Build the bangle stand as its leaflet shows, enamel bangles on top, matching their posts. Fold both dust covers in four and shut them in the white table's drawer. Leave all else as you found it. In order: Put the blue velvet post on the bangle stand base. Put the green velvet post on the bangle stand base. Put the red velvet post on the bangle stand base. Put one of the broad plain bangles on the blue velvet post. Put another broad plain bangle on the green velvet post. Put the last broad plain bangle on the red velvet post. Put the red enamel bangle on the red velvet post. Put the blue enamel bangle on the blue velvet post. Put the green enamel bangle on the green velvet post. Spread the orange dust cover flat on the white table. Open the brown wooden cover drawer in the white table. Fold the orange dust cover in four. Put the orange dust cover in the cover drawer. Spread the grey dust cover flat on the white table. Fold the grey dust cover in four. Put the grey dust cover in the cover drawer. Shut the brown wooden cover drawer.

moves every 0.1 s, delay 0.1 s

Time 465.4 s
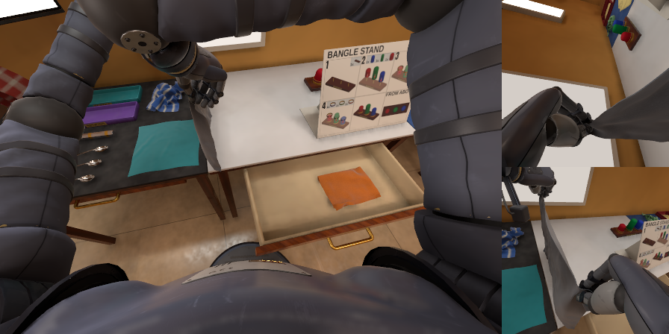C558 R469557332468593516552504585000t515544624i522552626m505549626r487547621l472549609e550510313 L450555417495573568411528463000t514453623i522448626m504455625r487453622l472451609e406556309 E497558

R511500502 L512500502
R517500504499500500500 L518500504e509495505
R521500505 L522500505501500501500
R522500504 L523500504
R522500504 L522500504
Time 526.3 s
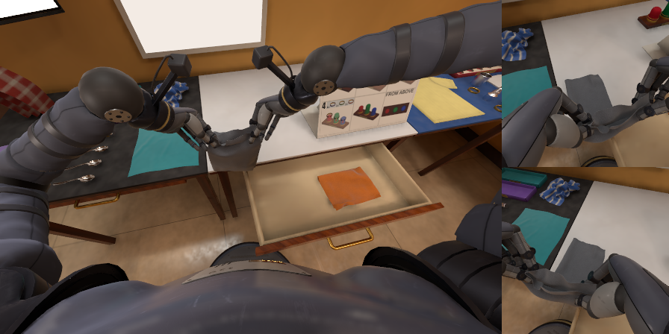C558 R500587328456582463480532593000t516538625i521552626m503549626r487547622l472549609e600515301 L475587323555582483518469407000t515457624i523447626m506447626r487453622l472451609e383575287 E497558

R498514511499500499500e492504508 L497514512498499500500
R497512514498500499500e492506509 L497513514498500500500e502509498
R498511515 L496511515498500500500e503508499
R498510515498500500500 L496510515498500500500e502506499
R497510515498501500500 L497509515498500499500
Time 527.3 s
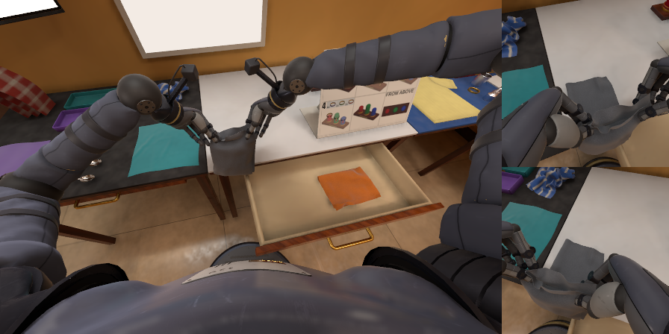C558 R497599344458580457481538590000t516538625i521552626m503549626r487547622l472549609e591524311 L471599339556580477518461410000t515457624i523447626m506447626r487453622l472451609e386581286 E497558

R497510515499500500500 L497509516499500500500
R497509515498500500500 L496509516498500500500
R497509515 L496509516
R498509515499500499500 L496509515499500500500
R498508514 L497508514
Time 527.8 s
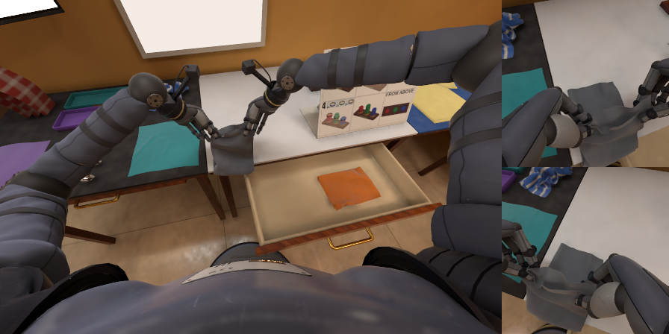C558 R495605353459579455481541589000t516538625i521552626m503549626r487547622l472549609e587531315 L469605348556579475518459411000t515457624i523447626m506447626r487453622l472451609e388583288 E497558

R497506513499500500500e491505505 L497507513499500500500
R498505510e493502503 L498505510
R499503506e496503502 L498503506
R500501503e499503501 L499501503
hold
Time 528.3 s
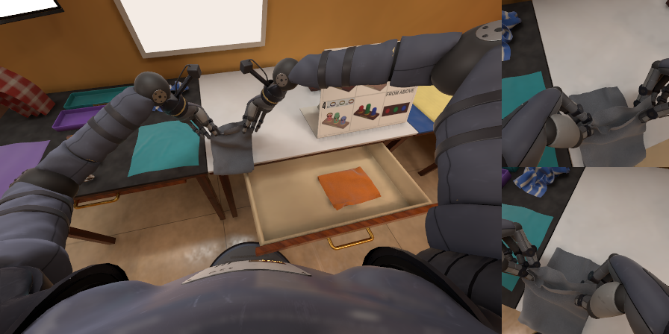C558 R494607357459578454481542589000t516538625i521552626m503549626r487547622l472549609e584533317 L468607353556579474518458411000t515457624i523447626m506447626r487453622l472451609e390583289 E497558

L500499500500500500500
hold
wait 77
R500502502 L499502503
R499504505499501499500 L498504506499500500500
R499507509 L498507509
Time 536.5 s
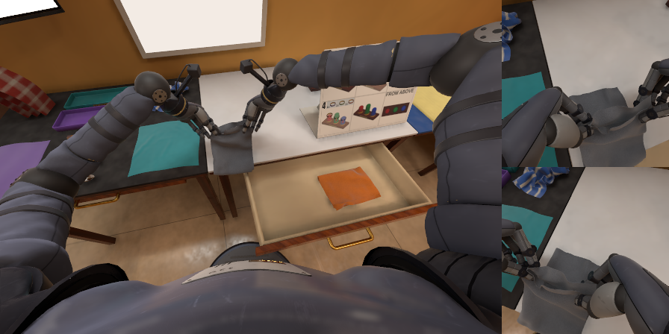C558 R494608358459578454482543589000t516538625i521552626m503549626r487547622l472549609e583534318 L468608355556578474518457411000t515457624i523447626m506447626r487453622l472451609e390584290 E497558

R498508511499500500500 L497508511499499499500
R498509510498500500500 L497509512498499499500
R499510510 L497509512
R499510510499500500500 L497510511499500500500
R498510510499500499500 L498511510499500500500
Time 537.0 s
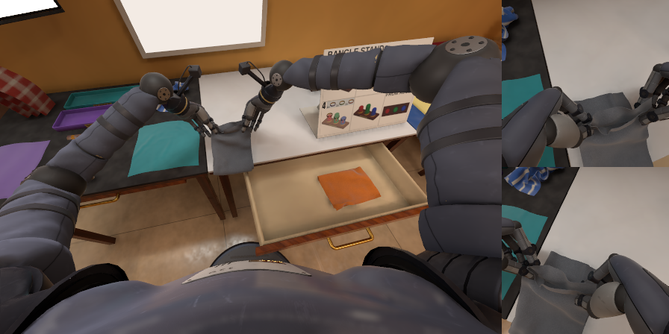C558 R493613363459577452482545588000t516538625i521552626m503550626r487547622l472549609e579540320 L467612360558577472518455412000t515457624i523447626m506447626r487453622l472451609e393585292 E497558

R498511509499500499500 L497511510499500500500
R499511509499500500500 L497511510
R499511507 L498510509499500500500
R499509506 L498509507
R500507505 L498507505
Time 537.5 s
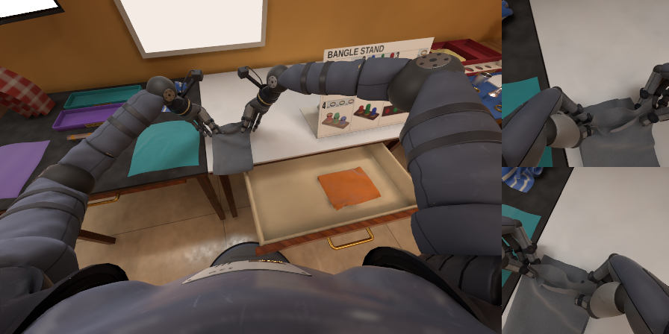C558 R492619368459576450482547587000t516538625i521552626m503550626r487547622l472549609e575546321 L466618366558576470518453414000t515457624i523447626m506447626r487453622l472451609e396586293 E497558

R500504503499500500500 L499505503
R500502501
hold
L500500500
hold
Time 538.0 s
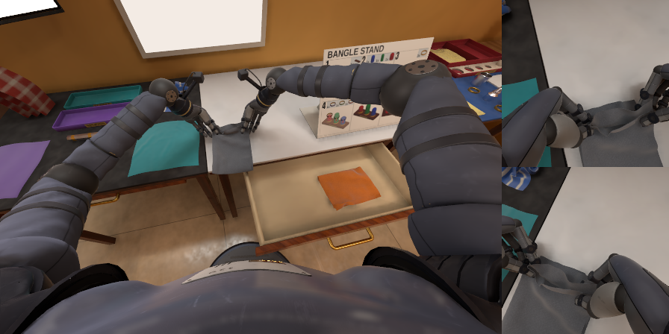C558 R492620369459576450482547586000t516538625i521552626m503550626r487547622l472549609e574548322 L466620367558576471518453413000t515457624i523447626m506447626r487453622l472451609e397587293 E497558

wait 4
R500500500
hold
Rt504541478i497475487m502488493r500501500l500502500 Lt506462477i496524488m499512493r500499500l500499500
Rt501523489i499490495m502498496r499508500l499507501 Lt503480489i498511494m499503496r499492500l498493501
Rt499500498i500507499m500511499r499515500l499516501 Lt501505499i499492500m499491499r500486501l499486500
Rt498489499i499510498m498513499r500517500l500517500 Lt501517500i499487499m500487499r500485500l500484500
Rt498486500i499515499m498515499 Lt501520501i498486499m500487500r501491499
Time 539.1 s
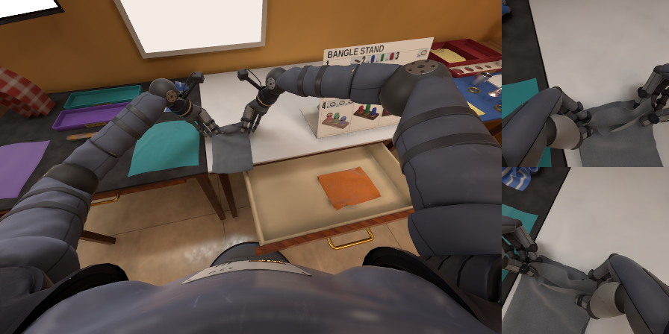C558 R492620369459576450482547586001t516539623i522555625m505556625r487557622l471559610e574548322 L466620367558576471518453413000t514457622i522443626m504442625r487443622l471441610e397587293 E497558

Rm499509500r501507500l501507499 Lt500515501i499491499m500493500r500492499l501492500
Rt500496501i500506501 Lt500505501i500497500m500498501r500495500
Ri500500501m500500501
Lt500499500i500501500l501499499
hold
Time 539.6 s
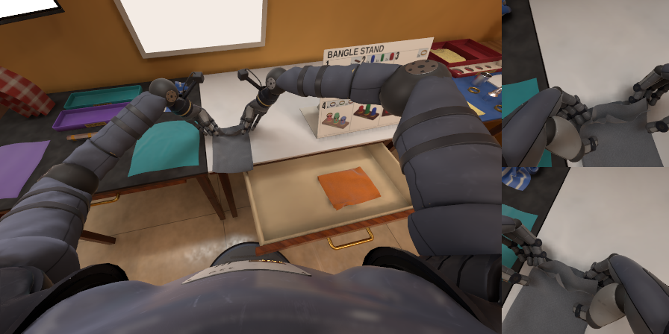C558 R492620369459576450482548586026t515526625i521567626m504567625r488567622l472569609e574548322 L465620367558576471518453413027t515474625i521432625m504433626r487433622l472431610e397587293 E497558

hold
hold
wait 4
R500500503501500500500 L499500503
R499500507 L498500507
R498499511501500500500 L497499510501500501500
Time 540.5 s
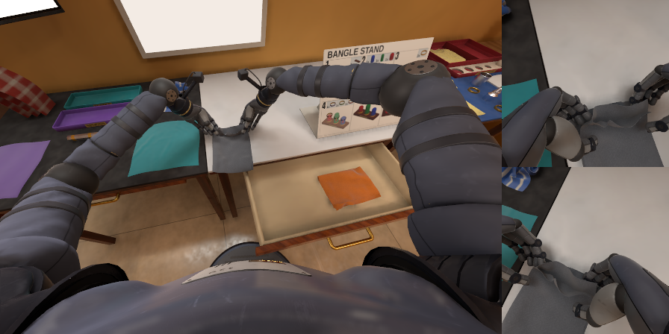C558 R492620371459577450482547587025t515527625i521567626m504567626r488567622l472569609e573548322 L465620368558576470518453414025t515474624i521433625m504433626r487433622l473430609e398587294 E497558

R498499513502500500500 L496499513
R498500513502500500500e490501502 L496499513502499501500
R498500511502500500500 L498499511
R499499508 L498500508501500500500
R499500505 L499500505
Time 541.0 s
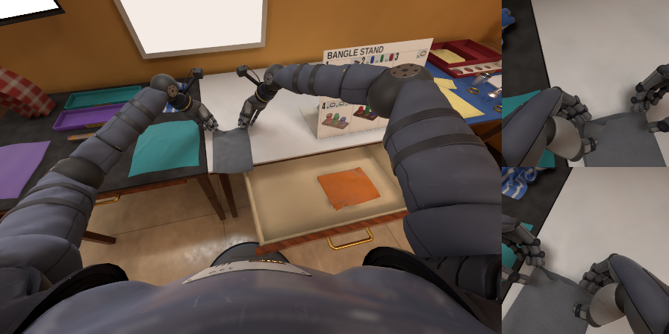C558 R491621378459578452482544588025t515527625i521567626m504567626r488567622l472569609e569550323 L463621375557578473519455412025t515474624i521433625m504433626r487433622l473430609e400585297 E497558

R500500503
hold
hold
R502489498504500501500 L499489498503500502500
R504479497507500501500 L498479497506501503500
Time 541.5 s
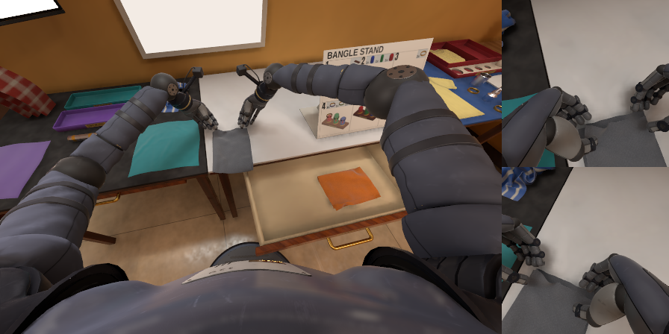C558 R491619378459579454482542589025t515527625i521567626m504567626r488567622l472569609e570549322 L463619375556579474519457412025t515474624i521433625m504433626r487433622l473430609e400585296 E497558

R505474496507500501500 L498475497507501502500
R505477495506500501500 L498477497507501502500
R503486497504499500500 L499487498
L500496499
hold
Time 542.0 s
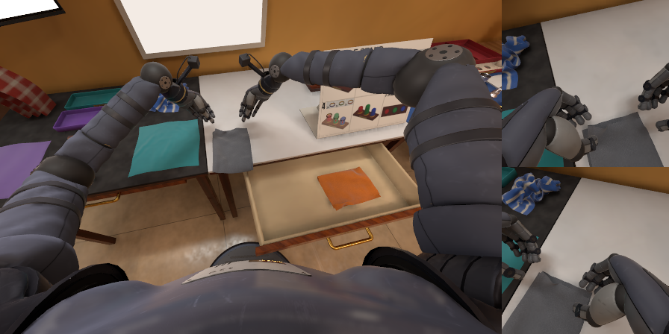C558 R493610377459583462481533592025t515527625i521567626m504567626r488567622l472569609e576541321 L462610374553582481519466408025t515474624i521433625m504433626r487433622l473430609e397582296 E497558

hold
R503497495501500501500 L503499495504500501500t500505500i500495500m500495499r500495500l500495500
R507493490503500501500e513487494 L506497488508500503500t500513500i500487500m500487499r500488500l500490500e489500492
R512490486506500501500 L508496481510500504500t500518500i500482500m500483500r500484500l500483500
R514488482507500501500 L509494477513500505500m500487500r500487500
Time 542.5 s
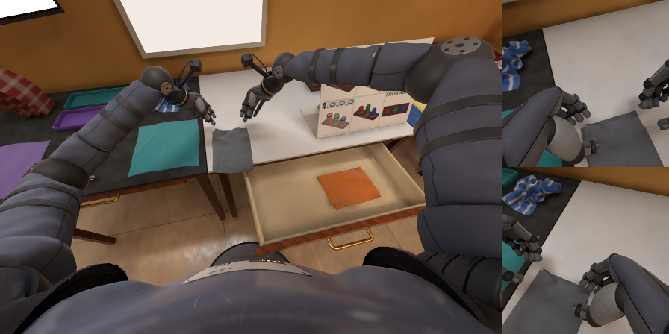C558 R496607373458584466480528594025t515527625i521567626m504567626r488567622l472569609e582536318 L464609370550586489520476405048t515485624i521421625m504421625r487422622l473420609e393582293 E497558

R515488481507499501500 L511495476514500505500r500492500
R515489481506499502500 L511496477514500505500t500502500l500498500
R516490482506499502500 L511498478514500505500
R516490482507499502500 L510498479513500505500
R516491482507499501500 L510498479513500505500
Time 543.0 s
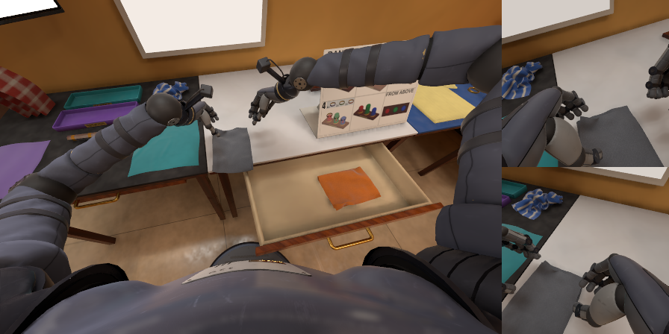C558 R504601363455586477478515597025t515527625i521567626m504567626r488567622l472569609e595528310 L470607358541590514522505402062t515492624i521414625m504415625r487414622l472412609e388586286 E497558

R516492483506499501500e525500484 L509499479514500506500
R517493484506499502500e527506483 L509499481514500506500
R518495485507499502500 L509499482514500505500
R517496485507499501500 L508500483514500505500
R517497485506499501500 L507501484514500505500
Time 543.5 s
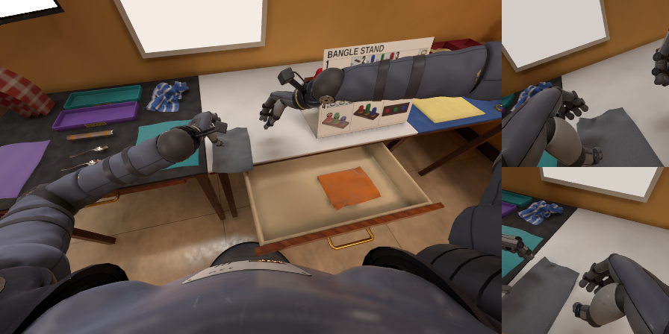C558 R513597355453587488477501597025t515527625i521567626m504567626r488567622l472569609e609529301 L474606348531587539520534408062t515492624i521414625m504415625r487414622l472412609e389592282 E497558

R521498484506499502500 L508501483512500504500e504510494
R526500482505499502500 L509502481510500503500e506510495
R530500482504499501500e530516468 L510504481509500503500e507513495
R531500483504499501500e529518464 L509506481508499503500e508514494
R532500484504499501500e526517462 L507507482508499503500
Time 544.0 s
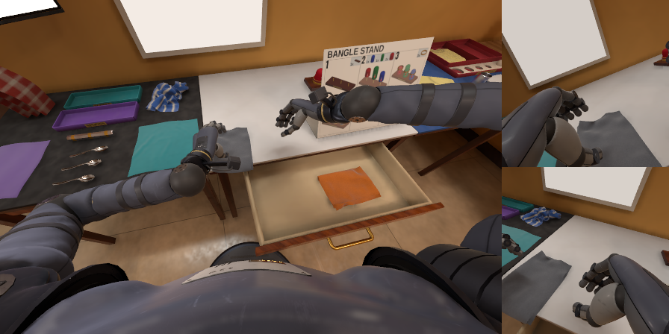C558 R528597346451587496476491597025t515527625i521567626m504567626r488567622l472569609e625537284 L478607339525579555518553417062t515492624i521414625m504415625r487414622l472412609e392599278 E497558

R532500485504499501500e523518460 L507509483508499502500
R532501486503499501500 L507510485507499502500
R533501487503499501500 L507510486507500502500
R533500488504498501500 L506510487508500503500
R533500488504498501500 L505511487508499503500
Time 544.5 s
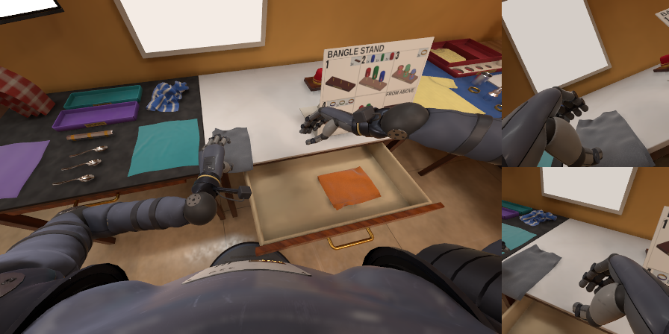C558 R548597338449586502474482595025t515527625i521567626m504567626r488567622l472569609e636546260 L482612330521570568515567427062t515492624i521414625m504415625r487414622l472412609e396606273 E497558

R534500488504499501500 L505512489507499502500
R534500489504499501500 L505512490507500502500
R534500490504499501500 L504512492507500502500
R534501490504499501500e499512465 L503511494507499502500e504504496
R534501491503498501500e498511468 L502510495506499502500
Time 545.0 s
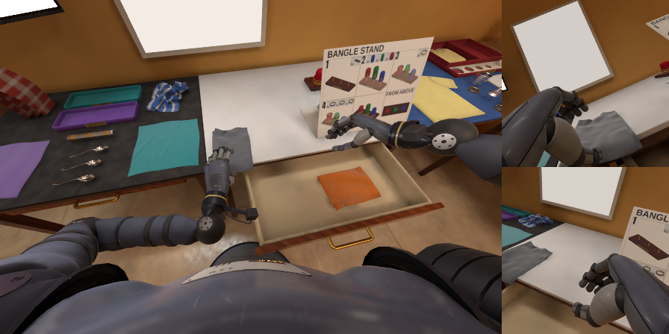C558 R566597332447584508473474593025t515527625i521567626m504567626r488567622l472569609e638556237 L484618326517562577513576436062t515492624i521414625m504415625r487414622l472412609e398611269 E497558

R534502491502499500500 L502510496504500501500
R534502492503499500500 L502511497502500501500
R534503493503499501500 L501510497502500501500
R534505493502499501500 L501511497503500501500
R534505494502499500500e494516485 L501511498503499501500
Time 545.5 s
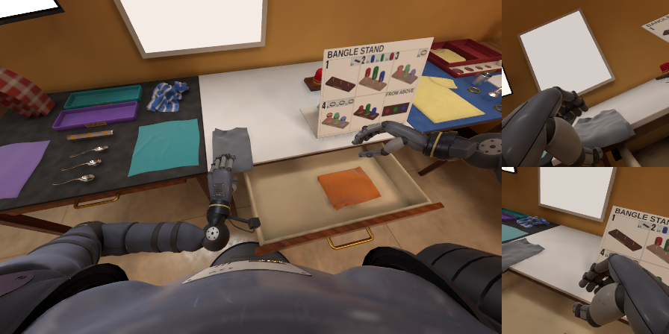C558 R585598328445583511472469591025t515527625i521567626m504567626r488567622l472569609e635564224 L485624324516557581512580441062t515492624i521414625m504415625r487414622l472412609e399613266 E497558

R532505495502499500500 L501510498502499501500
R528505496502500501500 L500509499502500501500
R521504497 L500507500
R513503498501500500500 L500505500
R506501499
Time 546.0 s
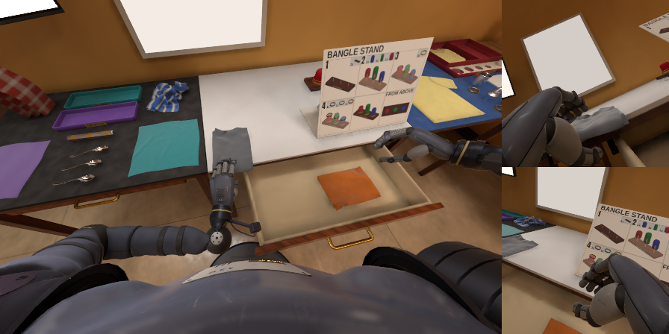C558 R599601326444582514472466590025t515527625i521567626m504567626r488567622l472569609e633569220 L485628324515555582511582444062t515492624i521414625m504415625r487414622l472412609e400614265 E497558

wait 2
R500500500
hold
L499500502
L498500505
L498499506501499500500
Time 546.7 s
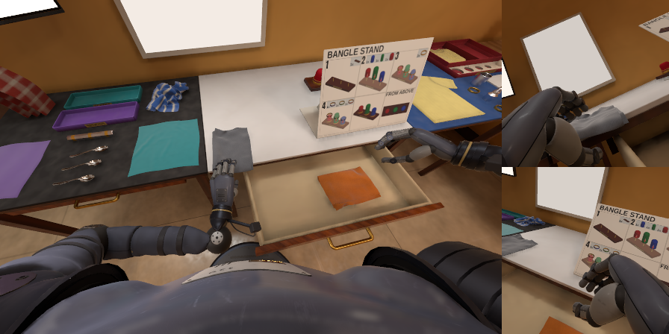C558 R599601326445582514472466590025t515527625i521567626m504567626r488567622l472569609e633569220 L485628325514555583511582444062t515492624i521414625m504415625r487414622l472412609e400614265 E497558

L499499505
L499500505500500500500
L499500505
L499500505
L499499505
